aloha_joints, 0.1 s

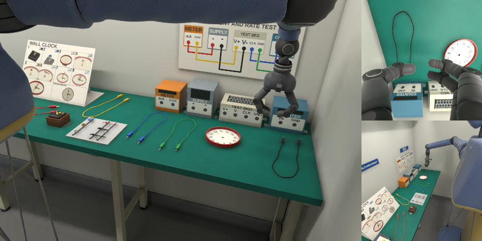R joints 108 80 -122 83 -74 4 11, 628 -828 166, 4 -1 -100, 14 99 0, 26, tips 0 -25 159, 15 24 160, -15 24 160. Torso joints 802. Base. Camera -423 -719 660, 86 21 -47, 25 -97 4
[1.887, 1.401, -2.127, 1.449, -1.295, 0.065, 0.191, 0.17, 0.000, -0.025, 0.159, 0.015, 0.024, 0.160, -0.015, 0.024, 0.160, 0.802, 0.000, 0.000, 0.000]

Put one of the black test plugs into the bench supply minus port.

[1.888, 1.401, -2.127, 1.451, -1.296, 0.064, 0.192, 0.17, 0.000, -0.025, 0.159, 0.015, 0.024, 0.161, -0.015, 0.024, 0.161, 0.802, 0.007, -0.024, 0.017]
